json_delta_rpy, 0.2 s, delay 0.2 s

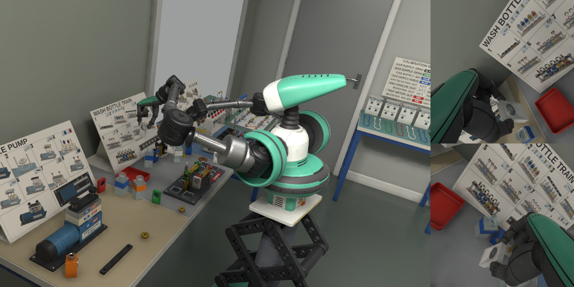R 561 75 162, 0 0 -100, 95 31 1, 16, tips 15 25 124, 16 68 125, 6 43 65, -10 41 58, -21 40 53. L 580 240 279, -6 24 -97, -97 -26 0, 17, tips 13 -24 124, 15 -67 125, 6 -45 63, -10 -43 56, -22 -41 51. Base. Camera -440 1208 882, 51 -75 -42, -77 -61 17

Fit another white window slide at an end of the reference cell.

{"right": {"position": {"x": -46.7, "y": 14.4, "z": -2.6}, "rotation": {"roll": 0.1, "pitch": 0.1, "yaw": -1.2}, "grip": 0.02, "middle": {"middle_x": 0.0, "middle_y": 0.9, "middle_z": -0.5}, "little": {"little_x": -0.4, "little_y": 0.9, "little_z": -1.0}}, "left": {"grip": 0.02}}
